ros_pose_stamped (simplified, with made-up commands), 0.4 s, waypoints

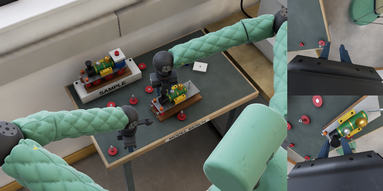R 662 -280 153, 0 0 -100, -53 -85 0, 37. L 555 11 172, 1 0 -100, -82 58 -1, 31. Base. Camera -73 438 1552, 45 -37 -81, -67 -74 -4
right_pose: {position: {x: 0.6621, y: -0.2802, z: 0.1528}, orientation: {x: 0.961, y: -0.277, z: -0.001, w: 0.000}}
right_gripper: {position: 0.0372}
left_pose: {position: {x: 0.5551, y: 0.0110, z: 0.1721}, orientation: {x: -0.459, y: 0.888, z: -0.002, w: 0.003}}
left_gripper: {position: 0.0308}
base: {forward: 0.0000, left: 0.0000, turn_left: 0.000}

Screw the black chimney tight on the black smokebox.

right_pose: {position: {x: 0.6615, y: -0.2802, z: 0.1529}, orientation: {x: 0.987, y: 0.159, z: -0.002, w: 0.000}}
left_pose: {position: {x: 0.5551, y: 0.0110, z: 0.1721}, orientation: {x: -0.462, y: 0.887, z: -0.005, w: 0.001}}
base: {forward: -0.0001, left: 0.0000, turn_left: 0.000}
